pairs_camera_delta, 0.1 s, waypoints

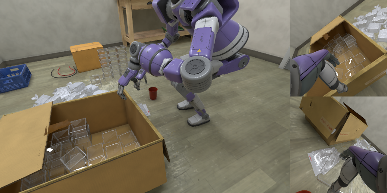R -29 -102 1255, 5 82 58, -66 46 -59, 96, tips 15 -12 123, 21 107 123, 4 106 124, -13 105 122. L -76 -24 743, 24 73 64, 87 -46 20, 71, tips 15 -3 125, 21 -88 125, 4 -90 125, -12 -90 121. Camera 841, -5 -81 -58

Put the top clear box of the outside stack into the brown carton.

R: position x=-46 y=+4 z=-27 rotation rx=+0.4 ry=+5.5 rz=+3.9 grip=-7 thumb thumb_x=-2 thumb_y=+18 thumb_z=+3 index index_x=-1 index_y=-14 index_z=+4 middle middle_x=+0 middle_y=-4 middle_z=+1 ring ring_x=+0 ring_y=-6 ring_z=+1 | L: position x=+10 y=+29 z=+34 rotation rx=+0.5 ry=-0.3 rz=-1.7 grip=-9 thumb thumb_x=+0 thumb_y=-6 thumb_z=+0 index index_x=+0 index_y=+4 index_z=+0 middle middle_x=+0 middle_y=+5 middle_z=+0 ring ring_x=+0 ring_y=+5 ring_z=+0
